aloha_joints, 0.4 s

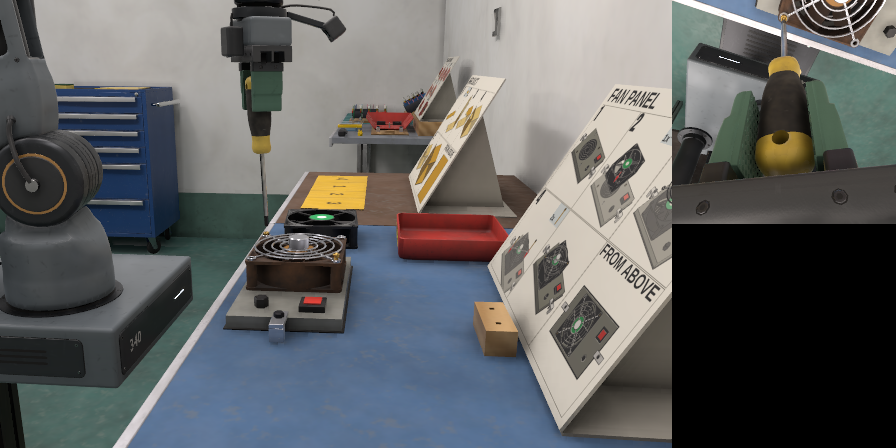R joints -11 -18 118 0 80 -19, 333 55 240, 0 0 -100, 51 -86 0, 31. Torso joints 398. Base. Camera 503 -768 288, -8 97 -25, 100 9 1
[-0.200, -0.306, 2.053, -0.004, 1.392, -0.330, 0.33, 0.398, 0.000, 0.000, 0.000]

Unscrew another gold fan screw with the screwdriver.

[-0.201, -0.305, 2.062, -0.004, 1.383, -0.330, 0.23, 0.398, 0.000, 0.000, 0.000]
